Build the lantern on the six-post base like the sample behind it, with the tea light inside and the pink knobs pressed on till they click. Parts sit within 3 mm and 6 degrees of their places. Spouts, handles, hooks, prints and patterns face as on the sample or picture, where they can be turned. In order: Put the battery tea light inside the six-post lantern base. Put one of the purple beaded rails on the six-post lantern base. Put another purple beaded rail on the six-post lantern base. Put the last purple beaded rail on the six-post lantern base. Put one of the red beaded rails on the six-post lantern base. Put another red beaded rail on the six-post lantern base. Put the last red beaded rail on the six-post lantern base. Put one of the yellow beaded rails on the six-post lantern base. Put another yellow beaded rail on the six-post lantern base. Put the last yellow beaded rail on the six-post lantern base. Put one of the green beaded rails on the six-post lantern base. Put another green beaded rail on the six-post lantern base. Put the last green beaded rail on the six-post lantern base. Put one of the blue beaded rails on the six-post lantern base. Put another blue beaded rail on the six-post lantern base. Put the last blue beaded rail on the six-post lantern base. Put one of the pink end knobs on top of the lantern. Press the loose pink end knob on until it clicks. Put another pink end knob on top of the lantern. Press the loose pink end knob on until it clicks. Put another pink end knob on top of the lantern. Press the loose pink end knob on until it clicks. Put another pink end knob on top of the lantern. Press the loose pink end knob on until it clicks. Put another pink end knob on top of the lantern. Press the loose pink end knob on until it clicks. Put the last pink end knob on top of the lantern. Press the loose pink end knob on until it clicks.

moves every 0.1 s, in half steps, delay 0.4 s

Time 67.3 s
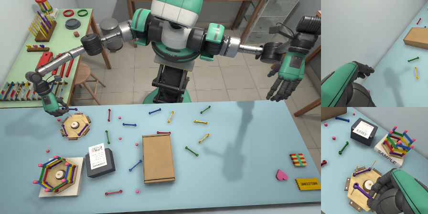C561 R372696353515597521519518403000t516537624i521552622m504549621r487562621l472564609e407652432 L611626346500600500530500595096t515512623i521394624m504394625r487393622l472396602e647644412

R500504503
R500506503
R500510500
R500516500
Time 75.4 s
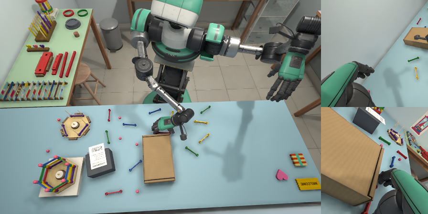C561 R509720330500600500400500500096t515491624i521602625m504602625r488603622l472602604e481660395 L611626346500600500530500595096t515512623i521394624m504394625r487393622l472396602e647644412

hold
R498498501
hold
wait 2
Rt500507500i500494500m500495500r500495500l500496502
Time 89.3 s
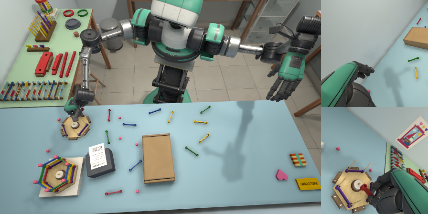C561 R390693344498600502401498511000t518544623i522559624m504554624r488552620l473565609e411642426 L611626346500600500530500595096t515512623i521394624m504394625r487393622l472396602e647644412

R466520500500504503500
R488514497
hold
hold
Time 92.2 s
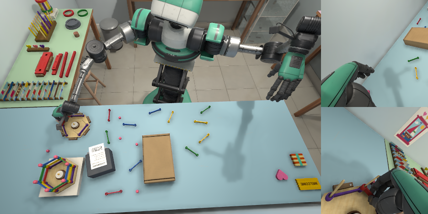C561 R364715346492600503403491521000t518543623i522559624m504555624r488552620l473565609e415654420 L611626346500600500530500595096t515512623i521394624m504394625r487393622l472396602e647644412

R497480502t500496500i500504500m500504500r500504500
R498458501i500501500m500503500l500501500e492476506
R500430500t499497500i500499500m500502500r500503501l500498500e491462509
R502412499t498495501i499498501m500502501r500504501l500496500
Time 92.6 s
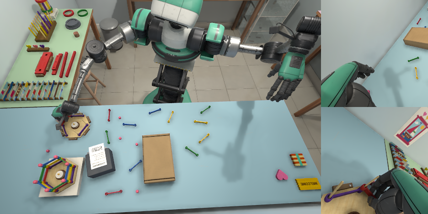C561 R363715346492600503403491521003t518541623i522562625m504557624r488555620l473567610e415654420 L611626346500600500530500595096t515512623i521394624m504394625r487393622l472396602e647644412

R508414501500498500500t498495501r500504501
R523432505499496498500t498495501m500502501r499503501
R555456512500488497500i499500500r499502501
R588472516499480496500t499498500
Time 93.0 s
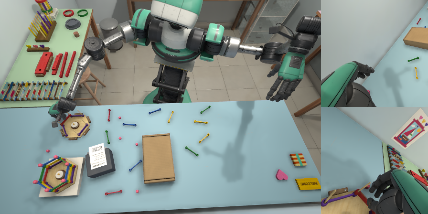C561 R363706346491600503403491521009t517537623i522563625m504560624r488559620l473568610e414650421 L611626346500600500530500595096t515512623i521394624m504394625r487393622l472396602e647644412

R608488521499476496500r500501500e470486554
R615502523498476494500t500499500e475492545
R617514522500476493500e483498534
R617526522500476493500e488506524
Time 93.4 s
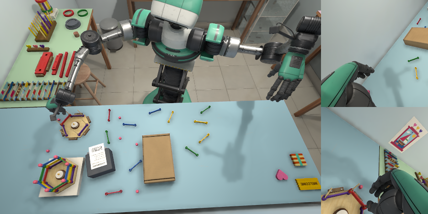C561 R371693347492600502402492516015t515532624i521562626m504562625r487563621l473566610e411644426 L611626346500600500530500595096t515512623i521394624m504394625r487393622l472396602e647644412

R616530520500476493500e494506512
R614542522503476493500
R606552520503476493500
R596562517501480494500
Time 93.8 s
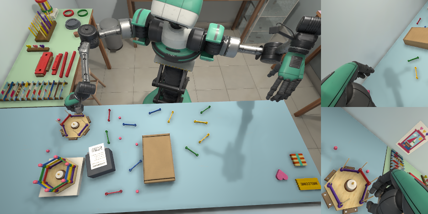C561 R393694351495600500400495499016t515531624i521562625m504562625r487563621l473566610e406642435 L611626346500600500530500595096t515512623i521394624m504394625r487393622l472396602e647644412

R571568513501484494500
R547564508500490497500
R523550505500494497500e504512492
R511532502
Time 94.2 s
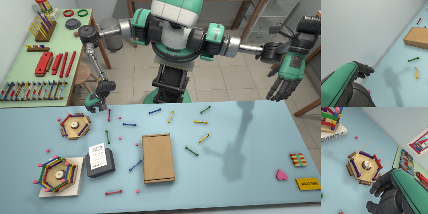C561 R415702355498600500402498483016t515531624i521562625m504562625r487563621l473566610e405645437 L611626346500600500530500595096t515512623i521394624m504394625r487393622l472396602e647644412

R503514500
hold
hold
R498500501
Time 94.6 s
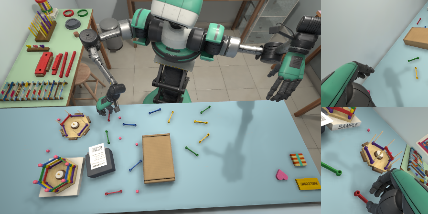C561 R424714357500600500403500476016t515531624i521562625m504562625r487563621l473566610e406649435 L611626346500600500530500595096t515512623i521394624m504394625r487393622l472396602e647644412

hold
R498504501
R497514500
R497522500
R497526500
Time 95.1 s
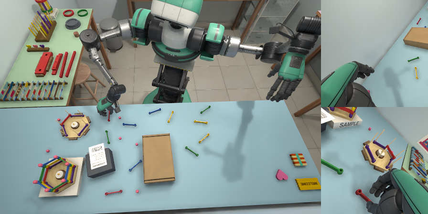C561 R424715357500600500403500476016t515531624i521562625m504562625r487563621l473566610e406649435 L611626346500600500530500595096t515512623i521394624m504394625r487393622l472396602e647644412

R498522501
R500518500
R500510500
hold
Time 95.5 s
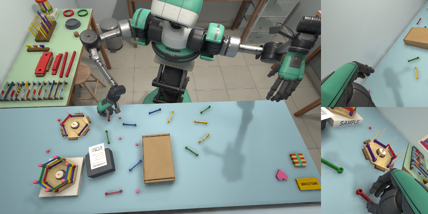C561 R424718357501600500403500476016t515531624i521562625m504562625r487563621l473566610e406650435 L611626346500600500530500595096t515512623i521394624m504394625r487393622l472396602e647644412

Ri500501500
hold
hold
Rt501512498i501500500m500493498r500495500
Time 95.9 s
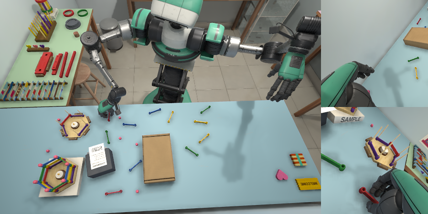C561 R423721356500600500403500476016t515531624i521562625m504562625r487563621l473566610e406652434 L611626346500600500530500595096t515512623i521394624m504394625r487393622l472396602e647644412

Ri500491497m499493498
Rt501512498m500493498r500495500
Rt502510498m500493498r500494499
Rt502512497i500496498m501493498r500494499
Rt502514496
Rt501516494m501492496
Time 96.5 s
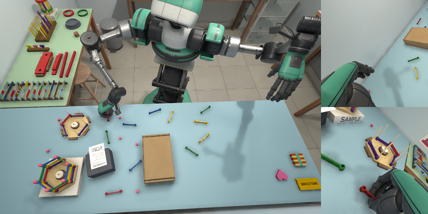C561 R423721357500600500403500476002t516540623i521558624m504557624r487559621l473566610e406652434 L611626346500600500530500595096t515512623i521394624m504394625r487393622l472396602e647644412

Rt501519491
Rt501521489m500491495
Rt500522488i500493498
hold
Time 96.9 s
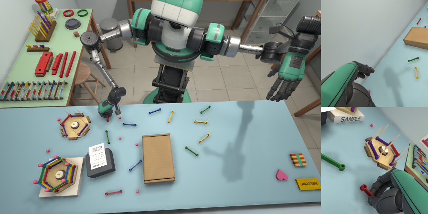C561 R423721357500600500403500476000t517543623i521559624m505554624r487553620l472566610e406652434 L611626346500600500530500595096t515512623i521394624m504394625r487393622l472396602e647644412

hold
R490480497501494502500
R477458495500486503500
R457438489501474504500
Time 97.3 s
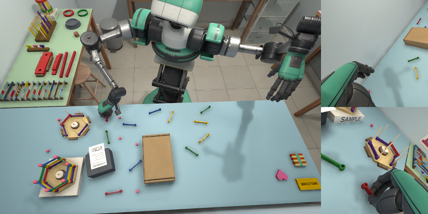C561 R423721357500600500403500476000t518546622i522561624m504555624r487553620l472566610e406652434 L611626346500600500530500595096t515512623i521394624m504394625r487393622l472396602e647644412

R443432486501466504500e481470546
R434432483499460506500
R433438482497460507500
R433446482497460507500
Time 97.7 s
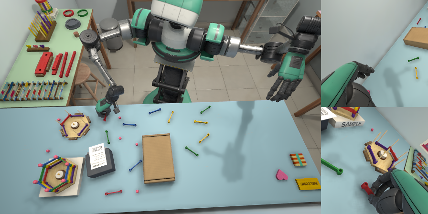C561 R420716356499600500405499470000t518546622i522562625m504555624r487553620l472566610e405650436 L611626346500600500530500595096t515512623i521394624m504394625r487393622l472396602e647644412

R433448482497460507500
R432456485497460507500
R435466485497460507500
R447484489498468504500
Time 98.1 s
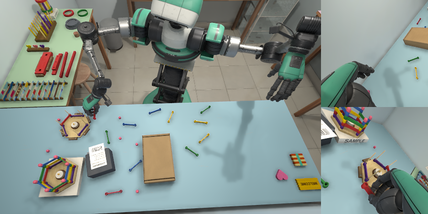C561 R407703352495600499416495446000t518546622i522562625m504555624r487553620l472566610e401646446 L611626346500600500530500595096t515512623i521394624m504394625r487393622l472396602e647644412

R465500493500478503500
R483506497500490503500
hold
R500500500
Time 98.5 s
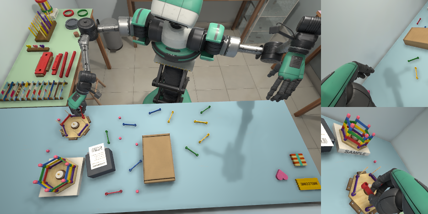C561 R394695349491600496434491425000t518546622i522562625m504555624r487553620l472566610e400645454 L611626346500600500530500595096t515512623i521394624m504394625r487393622l472396602e647644412

hold
hold
R501506502490496510500
R503510505480494517500
R502512506483494514500
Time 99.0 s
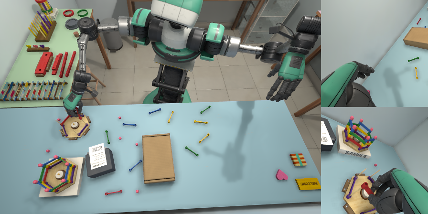C561 R391696348490599495440490421000t518546622i522562625m504555624r487553620l472566610e399645455 L611626346500600500530500595096t515512623i521394624m504394625r487393622l472396602e647644412

R502508503
R500510500498500501500
R500516500
R500528500
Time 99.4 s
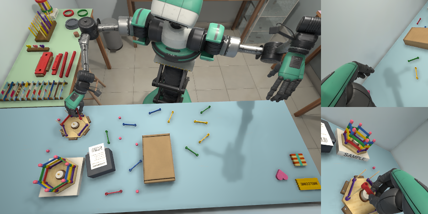C561 R391697348483598487443479421000t518546622i522562625m504555624r487553620l472566610e399647458 L611626346500600500530500595096t515512623i521394624m504394625r487393622l472396602e647644412

R500540500
R500548500e500504490
R500552500
R500550500
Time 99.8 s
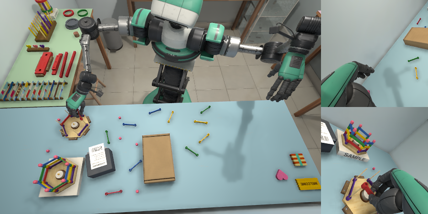C561 R391700348482597485443477421000t518546622i522562625m504555624r487553620l472566610e399648460 L611626346500600500530500595096t515512623i521394624m504394625r487393622l472396602e647644412

R501546502
R501532502
R501516502
R500504500
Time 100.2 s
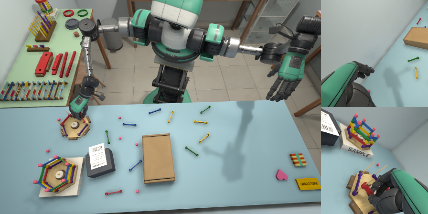C561 R391710348482597485443477421000t518546622i522562625m504555624r487553620l472566610e399649458 L611626346500600500530500595096t515512623i521394624m504394625r487393622l472396602e647644411

R500502500
hold
hold
hold
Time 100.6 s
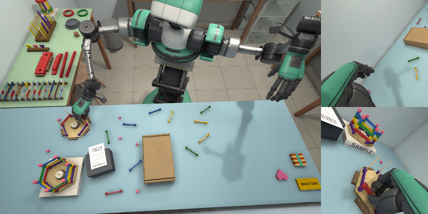C561 R391715348482597485443477421000t518546622i522562625m504555624r487553620l472566610e399651457 L611626346500600500530500595096t515512623i521394624m504394625r487393622l472396602e647644411

Rt498502500i500495499m500497499
Rt500501500i500499500m500499500
R499498498t500499500i500501500m500501500r500501500l500501500
R498500497t500500499i500502500m500502500r500502500l500502500
R497498495t500499499i500503499m500502499r500503500l500503500
R497496495t500498500i500503500m500503500r500504500l500504500
R498478497t500498500l500502500
R499458498t500498499i500500501m500502500l500499500
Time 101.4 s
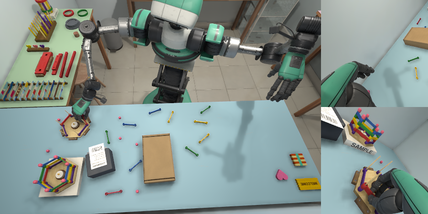C561 R391715348482597485443477421000t518544623i522562625m504556625r487553620l472566610e399651457 L611626346500600500530500595096t515512623i521394624m504394625r487393622l472396602e647644411

R498430501i500498500l500497500
R500412500t499495501i500497500m500502500r500504500
R492408496502496499500t498493502i499497500m500503501r500505501l500498500
R481420487506494495500t498493502r500505501e502474496
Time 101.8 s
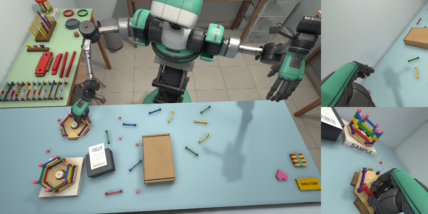C561 R390714347482597485443478421006t518541622i522566625m504559624r487557620l472569610e399651456 L611626346500600500530500595096t515512623i521394624m504394625r487393622l472396602e647644411

R456432470512486489500t498494502e506472474
R437440454514480485500e511472453
R428452448517476483500i500501500
R433458447516476484500t499499500
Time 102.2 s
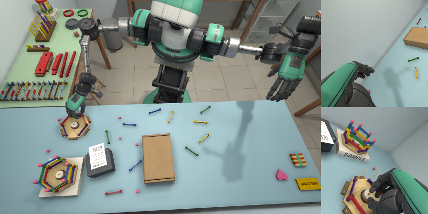C561 R390698347482597485444478420010t518537623i522563625m504561624r487560621l472567610e399647459 L611626346500600500530500595096t515512623i521394624m504394625r487393622l472396602e647644411

R447470457513480488500
R462480471509486491500
R478490486505492497500
hold
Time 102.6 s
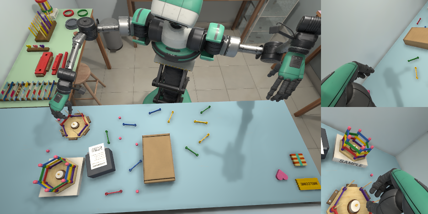C561 R379686340493600493452490413016t516531625i521562625m504562625r487563621l472566610e401642450 L611626346500600500530500595096t515512623i521394624m504394625r487393622l472396602e647644412

hold
hold
hold
B500499503
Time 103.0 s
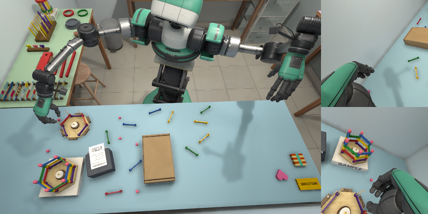C561 R371682333501600500462500407017t515531624i521563625m504562625r487563621l472566610e406641436 L611626346500600500530500595096t515512623i521394624m504394625r487393622l472396602e647644412

B501495511
B502489524
B504482538
B506476550
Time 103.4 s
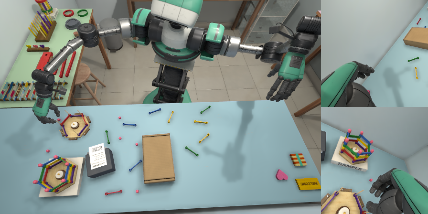C561 R371682334500600500462500407017t515531624i521563625m504562625r487563621l472566610e406641436 L611626346500600500530500595096t515512623i521394624m504394625r487393622l472396602e647644412

B507471560
B508468568
B509465575
B510463580
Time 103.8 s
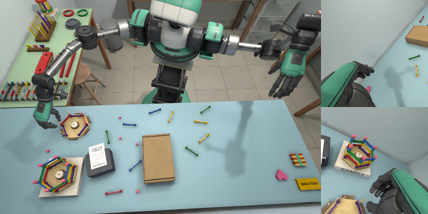C561 R376682325500600500468500405017t515531624i521563625m504562625r487563621l472566610e404641430 L615626351500600500525500597096t515512623i521394624m504394625r487393622l472396602e646644420

B510461583
B510462583
B510463581
B509465576
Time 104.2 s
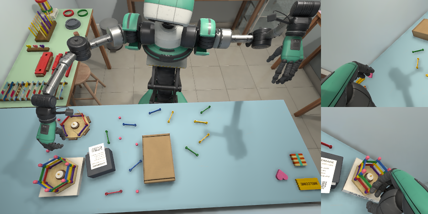C561 R391682300500600500485500401017t515531624i521563625m504562625r487563621l472566610e400641407 L621626369500600500507500600096t515512623i521394624m504394625r487393622l472396602e640644442

B508467569
B507472560
B505477550
B504483538
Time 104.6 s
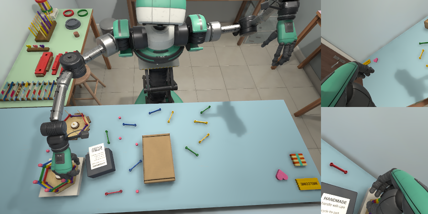C561 R416682272500600500509500400017t515531624i521563625m504562625r487563621l472566610e401641379 L625626393500600500484500599096t515512623i521394624m504394625r487393622l472396602e626644468

B502488525
B501495512
hold
hold
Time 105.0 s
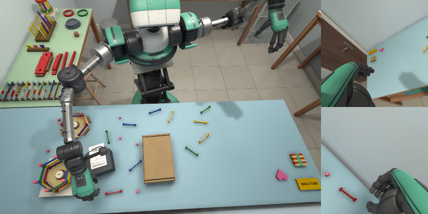C561 R440682256500600500526500403017t515531624i521563625m504562625r487563621l472566610e406641359 L624626411501600500467500594096t515512623i521394624m504394625r487393622l472396602e612644486

hold
hold
hold
hold
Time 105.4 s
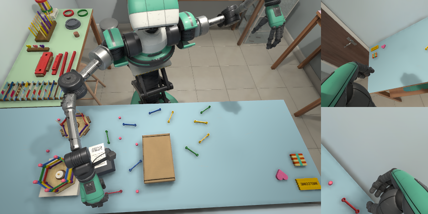C561 R447682253500600500530500405017t515531624i521563625m504562625r487563621l472566610e408641354 L623626416500600500462500593096t515512623i521394624m504394625r487393622l472396602e608644490

hold
hold
R502520499
R502544499
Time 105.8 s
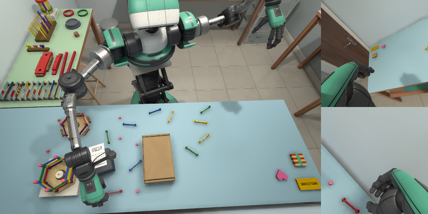C561 R447682253500600500530500405017t515531624i521563625m504562625r487563621l472566610e408641354 L624626416500600500462500593096t515512623i521394624m504394625r487393622l472396602e608644490

R502572499
R502588499
R503598500
R503594500
R502580499e508524497
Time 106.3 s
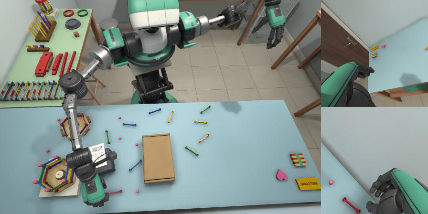C561 R447686253500600500530500405017t515531624i521563625m504562625r487563621l472566610e407643354 L624626416500600500462500593096t515512623i521394624m504394625r487393622l472396602e608644490

R500564500
R500542500
R501526502
R500510500
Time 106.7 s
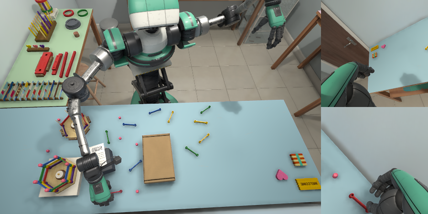C561 R447704252500600500530500405017t515531624i521563625m504562625r487563621l472566610e408650353 L624626416500600500462500593096t515512623i521394624m504394625r487393622l472396602e608644490

hold
R500500500
hold
hold
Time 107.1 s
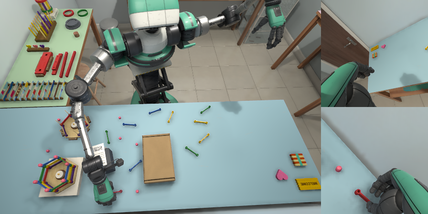C561 R448714252500600500530500405017t515531624i521563625m504562625r487563621l472566610e409653353 L624626416500600500462500593096t515512623i521394624m504394625r487393622l472396602e608644490

R502508499
R503518498500498500500
R503526498
R500526497
R500522500
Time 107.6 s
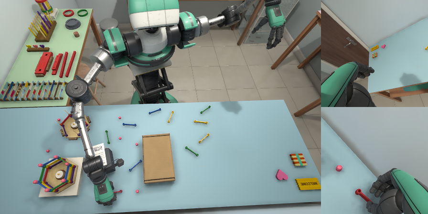C561 R448715252500600500530500405017t515531624i521563625m504562625r487563621l472566610e409653353 L624626416500600500462500593096t515512623i521394624m504394625r487393622l472396602e608644490

R500514500
hold
hold
hold
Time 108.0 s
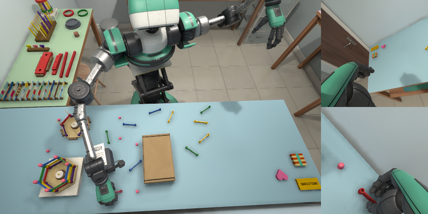C561 R448720252500600500531500405017t515531624i521563625m504562625r487563621l472566610e411655352 L624626416500600500462500593096t515512623i521394624m504394625r487393622l472396602e608644490

Rt502514498i500491498m500493499r500495500
Rt501514498i500491497
Ri500491497m500493498r500494500
Ri500491496m501493497r500494499
Rm501492496r500494499
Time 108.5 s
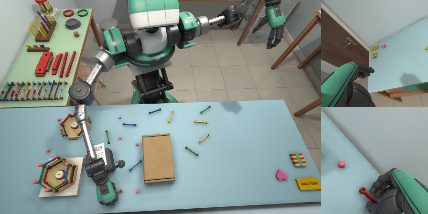C561 R448721252500600500531500405017t515531624i521563625m504562625r487563621l472566610e411656352 L624626416500600500462500593096t515512623i521394624m504394625r487393622l472396602e608644490

Rt500505498i499491496
Rm500493497
Ri499494497m500493497
Rt500508497i500495498
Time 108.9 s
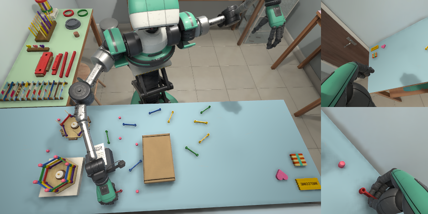C561 R448721252500600500531500405000t516540624i522555623m504555624r487555621l472566610e411656352 L624626416500600500462500593096t515512623i521394624m504394625r487393622l472396602e608644490

Ri500496498m501493497
hold
hold
R500486503
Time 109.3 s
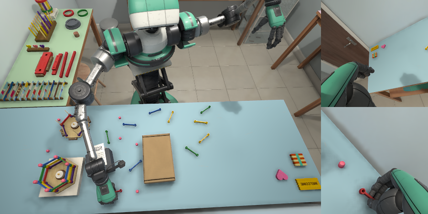C561 R448721252500600500531500405000t516537624i521552622m504551622r487552620l472566610e411656352 L624626416500600500462500593096t515512623i521394624m504394625r487393622l472396602e608644490

R496468505
R485442513
R474424526503502500500
R457418543504504502500e438460530
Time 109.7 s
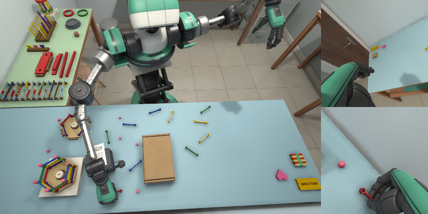C561 R448721252500600500531500405000t516537624i522552622m505550622r487552620l472566610e411656352 L624626416500600500462500593096t515512623i521394624m504394625r487393622l472396602e608644490

R446424556506504501500e427464545
R435436567507504503500e424472552
R431446572508504501500
R429456576508504501500
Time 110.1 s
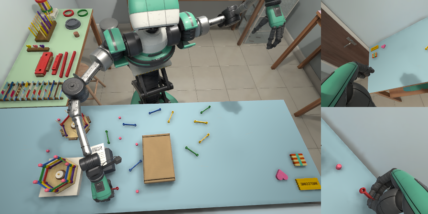C561 R445709255500600501530501405000t516537624i522552622m505550622r487552620l472566610e405652354 L624626416500600500462500593096t515512623i521394624m504394625r487393622l472396602e608644490

R426464578508504501500
R423468578508504501500
R421472579510504500500
R422478580510504500500
